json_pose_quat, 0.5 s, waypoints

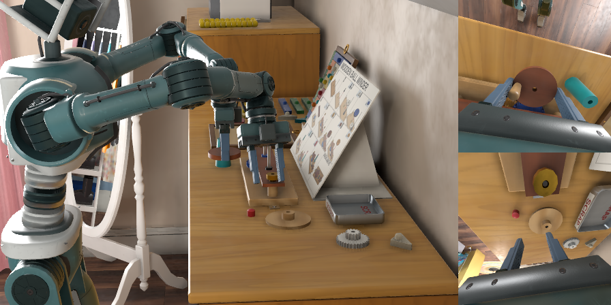R 508 -151 1123, 7 -42 -90, 99 16 0, 46. L 424 132 1104, 0 0 -100, 1 100 0, 83. Base. Camera 333 -1754 1660, 5 96 -28, 100 -6 -1
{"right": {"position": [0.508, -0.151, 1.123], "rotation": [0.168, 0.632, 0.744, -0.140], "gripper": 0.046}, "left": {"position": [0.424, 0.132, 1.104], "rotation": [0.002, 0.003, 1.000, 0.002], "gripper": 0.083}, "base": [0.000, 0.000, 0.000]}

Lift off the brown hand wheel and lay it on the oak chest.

{"right": {"position": [0.510, -0.116, 1.138], "rotation": [0.059, 0.915, 0.382, -0.110]}, "left": {"position": [0.406, 0.131, 1.044], "rotation": [-0.004, 0.000, 1.000, 0.003], "gripper": 0.073}, "base": [0.000, 0.000, 0.001]}
